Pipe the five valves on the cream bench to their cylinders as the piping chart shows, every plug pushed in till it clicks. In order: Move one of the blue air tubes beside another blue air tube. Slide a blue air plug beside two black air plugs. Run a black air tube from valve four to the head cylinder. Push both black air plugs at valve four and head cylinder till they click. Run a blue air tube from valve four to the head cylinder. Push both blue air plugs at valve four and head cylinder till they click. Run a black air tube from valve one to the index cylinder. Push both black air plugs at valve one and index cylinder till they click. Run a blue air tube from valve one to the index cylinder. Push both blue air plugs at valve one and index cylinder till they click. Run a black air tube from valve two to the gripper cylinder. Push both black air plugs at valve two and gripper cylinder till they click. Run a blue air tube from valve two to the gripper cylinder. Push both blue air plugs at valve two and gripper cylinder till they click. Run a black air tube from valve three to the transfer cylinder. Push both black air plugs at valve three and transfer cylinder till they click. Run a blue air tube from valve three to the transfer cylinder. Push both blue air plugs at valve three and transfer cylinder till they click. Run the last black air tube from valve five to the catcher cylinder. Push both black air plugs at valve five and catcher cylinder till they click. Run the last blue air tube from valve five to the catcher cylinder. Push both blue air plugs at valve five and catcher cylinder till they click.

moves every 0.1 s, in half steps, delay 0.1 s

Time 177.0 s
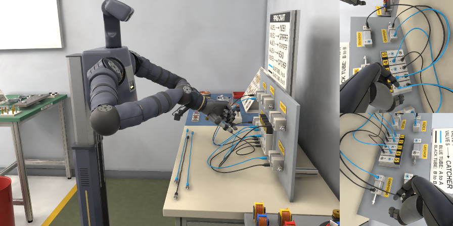C515 R550597542561563452563497577008t515530624i515563626m506543571r490540564l478540558e446571493 L556614636570563533455504589008t515470624i516437625m506457574r490460566l479461560e508586722

R446550500501538498500m500500502 L440516578500462500500
R446550500501538498500m500500502l500499501 L445520581500462500500
R446552500501536498500 L451524585502460501500
R446554500500536500500 L457528586502460501500e467512527
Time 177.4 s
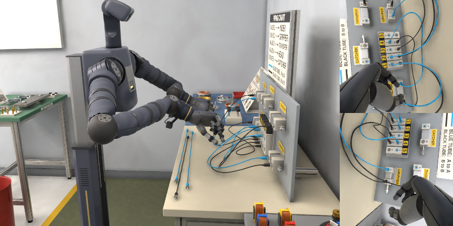C515 R538608541547563438582495558008t515530624i515563626m506543574r490540566l479539559e443580496 L543616653559563550432506573008t515470624i516437625m506457574r490460566l479461560e500591727

R449556499500538500500e498552527 L463532587500462500500e464506532
R449556499500538500500e496554530 L466538587500462500500e460504534
R450558502500536500500 L467542588500462500500
R450560502500536500500 L468544586500462500500
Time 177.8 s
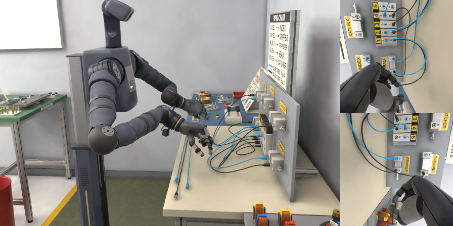C515 R526619540530563429594494534008t515530624i515563626m506543574r490540566l479539560e442590501 L534622673542564564414507550008t515470624i516437625m506457574r490460566l479461560e492593734

R451560500501536498500 L470550580500462500500
R453560500501536498500 L474554573500462500500
R462560500500534500500 L480556560500468500500
R472556499500528500500 L486554545500474500500
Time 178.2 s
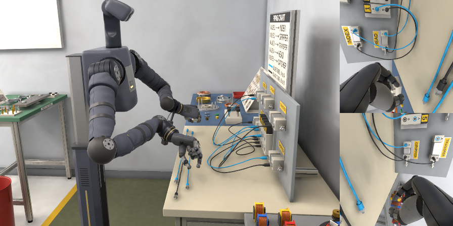C515 R513634540509564424600492505008t515530624i515563626m506543574r490540566l479539560e438604512 L527634692521564574403507521008t515470624i516437625m506457574r490460566l479461560e481594741

R482546498500518500500 L492546528500484500500e491508499
R488536500 L494536513500492500500e497506498
R496520500 L498520503
L500508500
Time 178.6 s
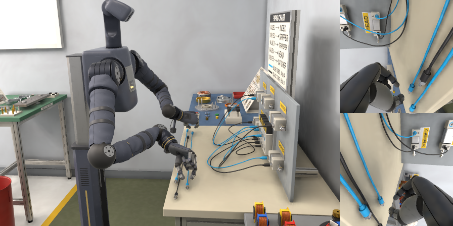C515 R510642540500564423599492494008t515530624i515563626m506543574r490540566l479539560e436608515 L525642698513564575401507511008t515470624i516437625m506457574r490460566l479461560e480596741

R500500500
L500500500
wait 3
L500498500
hold
hold
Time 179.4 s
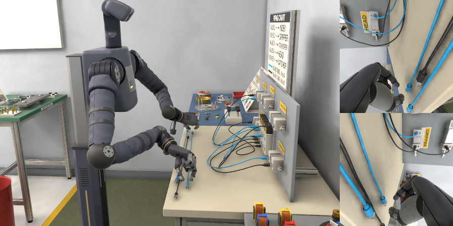C515 R509643540500564423599492494008t515530624i515563626m506543574r490540566l479539560e436608515 L525643698513564575401507511008t515470624i516437625m506457574r490460566l479461560e479596741

hold
R500510500 L500510500
R501522498 L500520500
R501530498502500501500e502500501 L500528500
R501532498 L500530500
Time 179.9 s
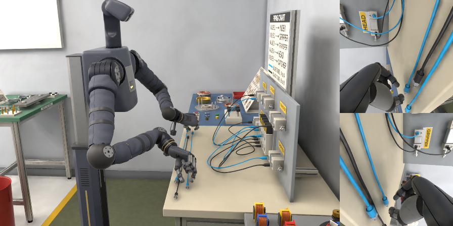C515 R510645540500564423599492494008t515530624i515563626m506543574r490540566l479539560e436608515 L525645698513564575401507511008t515470624i516437625m506457574r490460566l479461560e479596741

R502526501 L499528497
R500520500500498500500 L498520499
R500512500 L499512502
Rt504500501 L501510503502502501500t504501501
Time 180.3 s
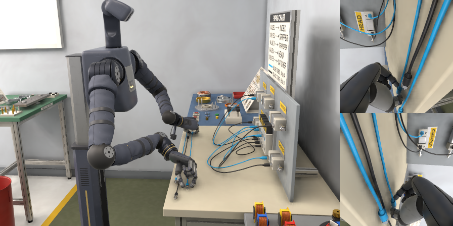C515 R510650540501564423600492495007t512531624i515563626m506543574r490540566l479539560e436608516 L525650697513564576401508511007t511469624i515437625m506457574r490460566l479461560e478598739

R501510498501500503500t505499501 L501510503t505501501
Rt506499501 Lt506501501
Rt505503501i501495500 L501510503499500502500t505497501i500503501
Rt504504501i501494500 Lt504495500i500504500
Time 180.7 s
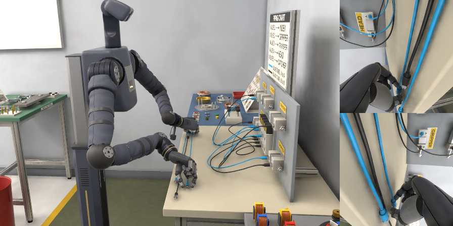C515 R510650540501564423600492494007t511531624i515563626m506543574r490540566l479539560e436609516 L525650697514563576401508512007t511469624i515437625m506457574r490460566l479461560e478598739

Rt504505500 Li501505500
R499510497t504507500i501491499 Lt504493500i501507500
Rt503507500i501491499
Rt503506500i501490499 Lt503495500i501508499
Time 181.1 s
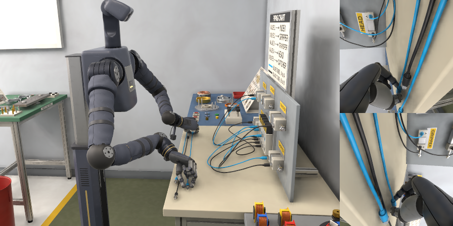C515 R510650540501564423600492495003t512534625i515562627m506543574r490540566l479539560e436609516 L525650697514564576401509512003t512465624i515439626m506457574r490460566l479461560e478599739

Rt503504499i501492498 Lt503496499i501508498
Rt504509497i502487496m500500498r500501499l500500498 Lt504491497i502513496m500500498r500500498l500500498
Rt504514495i503482493m500500497r500500497l501500497 Lt504486495i503518493m500500497r500500497
Rt505517494i503482493m500500497 Lt504485495i503519493m500500497l501500497
